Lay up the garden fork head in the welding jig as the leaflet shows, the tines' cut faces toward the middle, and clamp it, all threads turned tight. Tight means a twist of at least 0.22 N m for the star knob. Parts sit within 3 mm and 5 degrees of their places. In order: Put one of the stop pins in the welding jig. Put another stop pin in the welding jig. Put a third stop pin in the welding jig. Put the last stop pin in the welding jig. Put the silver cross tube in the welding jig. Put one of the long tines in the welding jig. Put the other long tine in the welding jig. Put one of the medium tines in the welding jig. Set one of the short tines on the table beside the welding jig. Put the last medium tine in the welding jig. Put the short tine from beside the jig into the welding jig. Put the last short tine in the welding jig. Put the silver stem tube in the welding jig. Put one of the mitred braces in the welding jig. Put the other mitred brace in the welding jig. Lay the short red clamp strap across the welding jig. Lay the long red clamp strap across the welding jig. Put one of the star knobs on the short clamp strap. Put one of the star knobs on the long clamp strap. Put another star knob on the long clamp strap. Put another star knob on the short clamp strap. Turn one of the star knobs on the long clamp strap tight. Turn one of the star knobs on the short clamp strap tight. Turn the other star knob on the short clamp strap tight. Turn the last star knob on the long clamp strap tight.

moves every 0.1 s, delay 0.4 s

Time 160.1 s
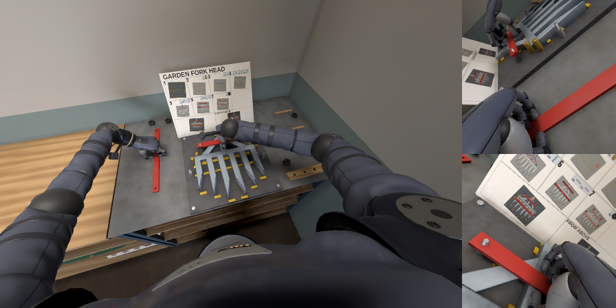C556 R488649368499600500473500596020t517522607i517572608m506544574r490541564l478539557e572595319 L409659352500600500403500475010t518471606i518435607m506456571r490460562l479461556e396595275 E486556

R512474501e513486504 L500485500t501484492m500500497r500499498l500499498
R526472503e525482502 L502481500
R541473504500499500500 L503478500501499500500
R547477504 L510474498501495500500m500499498r499499499l500499499e487497489
R544483504 L523470496500489500500e485499482
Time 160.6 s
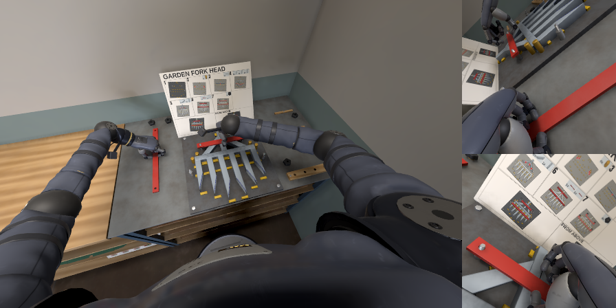C556 R490643368499600500473500596021t517522607i517572608m506544574r490540566l479539559e574593320 L409657352500600499403500475010t518471607i518436608m506456566r491460558l479461553e395595273 E486556

R534488503 L533473494500483500500e487504479
R524492501 L541479492500478500500r500499499l500499499e490508479
R513495501 L545486492500476499500e494510482
L546490492500477499500
R501500500 L546492493500477499500
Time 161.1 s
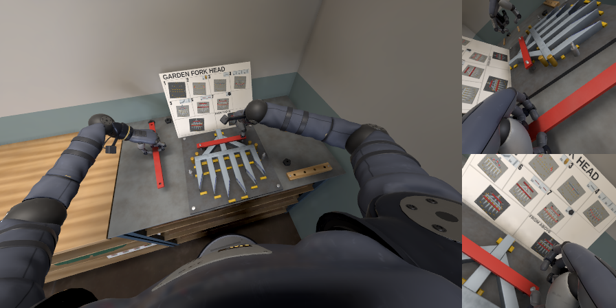C556 R510631371499600500473500596021t517522607i517572608m506544574r490540566l479539560e591584317 L416645351500600500407500464010t518471607i518436608m506455563r490459557l478459551e389594268 E486556

L546494493500476499500
L546496492500476500500
L546497492500476500500
L546498492500476500500
L546498492500476500500
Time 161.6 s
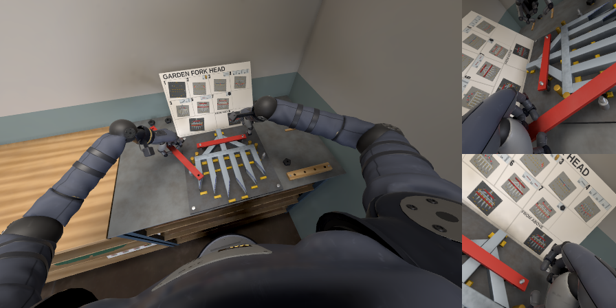C556 R515629371499600500472500596021t517522607i517572608m506544574r490540566l479539560e597581315 L440639347500600500431500428010t518471607i518436608m506455563r490458556l478458551e388599260 E486556

L546498493500476500500
L545498493500476500500
L545498492500476500500
L546499492500477500500
L543499492500478500500
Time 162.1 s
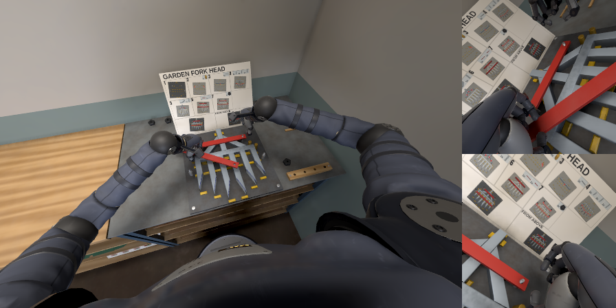C556 R515629371500600500473500596021t517522607i517572608m506544574r490540566l479539560e597581315 L465639343500600500470500405010t518471607i518436608m506455563r490458556l478458551e401609263 E486556

L539499493500480501500
L530500495500485501500
L519502496500490500500e521498505
L508502497500495500500e507497504
L501500499e501498503
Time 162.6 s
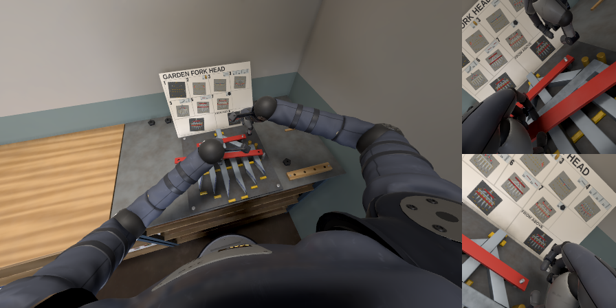C556 R515630371500600500473500596021t517522607i517572608m506544574r490540566l479539560e597581315 L489639339501600500513500401010t518471607i518436608m506455563r490458556l478458551e428618269 E486556

hold
L500498500
Lt499484491i503516490r500499500
hold
hold
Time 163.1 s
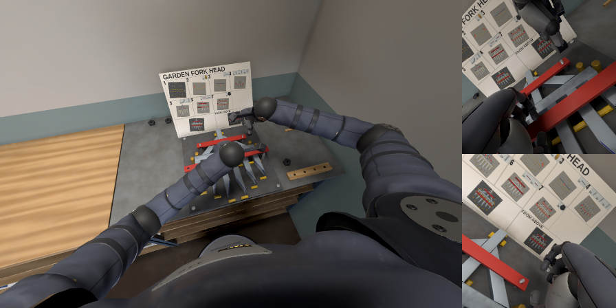C556 R515630371500600500473500596021t517522607i517572608m506544574r490540566l479539560e597581315 L497640338500600500526500404010t518471607i518436608m506455563r490458556l478458551e439618272 E486556

hold
R500499499
hold
hold
hold
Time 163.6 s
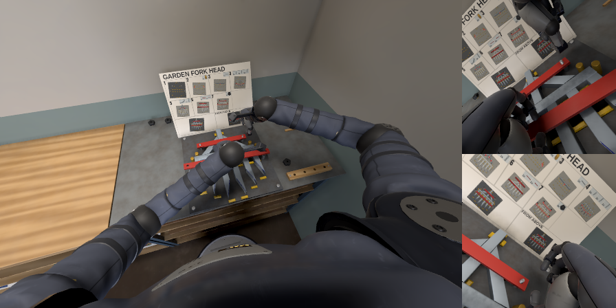C556 R515630371499600500472500596021t517522607i517572608m506544574r490540566l479539560e597581315 L497640338500600500526500403010t516471607i517436608m506455563r490457556l478458550e438618272 E486556

Rt500499501i499501502m500500501
Rt501494509i500509511m499501513
Rt502482516i501522517m498512534
Rt499472515i505528513m499543547
Rt498474507i505522504m501554535
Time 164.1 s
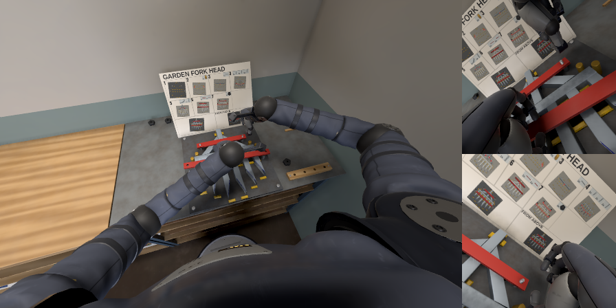C556 R515629371499600500473500596021t517522607i517572608m506544574r490540566l479539560e597581315 L497640338500600500526500403010t516471607i517436608m506455563r490457556l478458550e438618272 E486556

Rt498484501i506511500m502548516
Rt499494500m502525502
Rt499497499m500511500
hold
R503500501500501500500t499509501i500489501m500492500 L500500500500499499500
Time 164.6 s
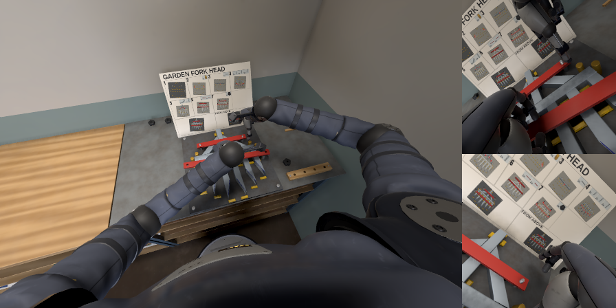C556 R515630371499600500473500596089t516493624i521603624m505589625r490540566l479539560e597581315 L497640338500600500526500403010t516471607i517436608m506455563r490457556l478458550e438618272 E486556

R510502506500504501500t500515502i500485501m500489500 L499506500500497497500
R521504513500508502500i500487500m500489499 L499509499500497496500
R534505521499513503500i500489500m500489500 L499508499
R544507528499517504500t500504500i500488500m500488500 L500505500500500499500
R550509532500520505500t500500498i500487500m500488500 L500503502
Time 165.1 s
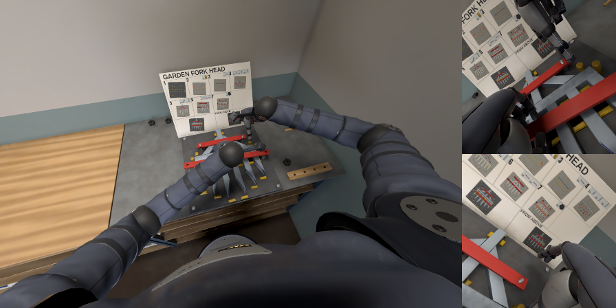C556 R516630372499600500474500597093t515492623i524599626m506601626r490540566l479539560e597581315 L497641338501600500527500404010t516471607i517436608m506455563r490457556l478458550e438618271 E486556

R552509534501521505500t499501498i500495500m500488500e511497492 L499501502t502484492
R553509535501522505500t500508499i500496500m500495500e508496495 L500499499
R553509534501522505500t500511500m500495500 L500499496
R553509534502521505500t500511500 L501500495
R553509533503521505500t500505500i500496500m500495499
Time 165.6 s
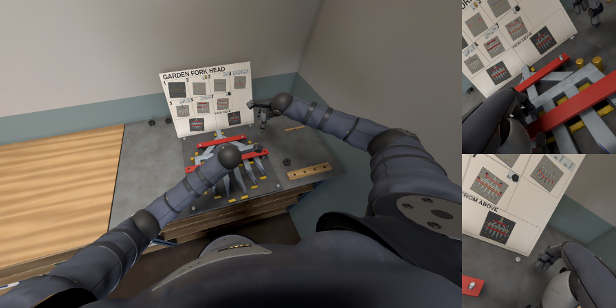C556 R538634386492600500504500600061t515504625i524578625m506582625r490540566l479539560e603581310 L496645338505600500529498404010t516471607i518436608m506455563r490457556l478458550e438620269 E486556

R553509533503522505500t500501500i500499500m500499500 L501500499
R551509532503521504500t500504500i500498500m500498500 L500500500
R546508530503519503500t500502500i500501500m500502501e485500511 L499499501
R538507524503516503500i500501500m500501500 L499499501
R526504517503512502500 L500499500
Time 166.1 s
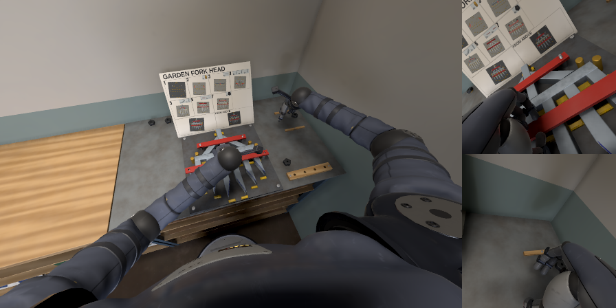C556 R567639406483598508543500590044t515516624i524575625m506575625r490540566l479539560e604581309 L496646338505600500529499404010t516471607i518436608m506455563r490457556l478458550e438620268 E486556

R514502510502507500500 L500499498
R505500504 L500498498
hold
R499499499500500500500
hold
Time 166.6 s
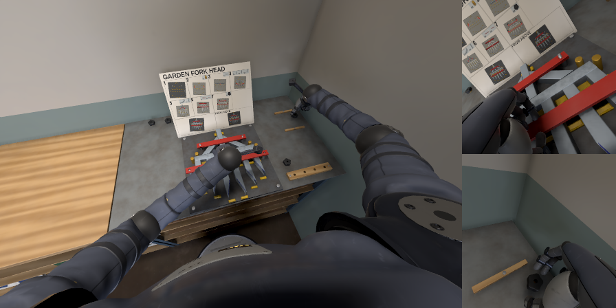C556 R588643420481597517568500573043t515518624i524575625m506576625r490540566l479539560e597582314 L497647338505600500529499404010t517471607i518436608m506455563r490457556l478458550e438620268 E486556

hold
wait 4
L500500499
L500502499
L499503499
L499503499
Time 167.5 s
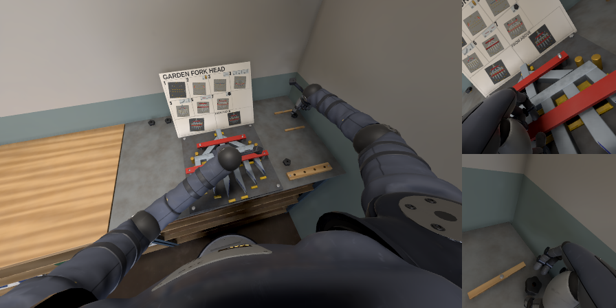C556 R588643420481597518569500573043t515518624i524575625m506576625r490540566l479539560e596582315 L496647338505600500529499404010t517471607i518436608m506455563r490457556l478458550e438620268 E486556

hold
hold
hold
R501504500500498500500
R502509501500496500500
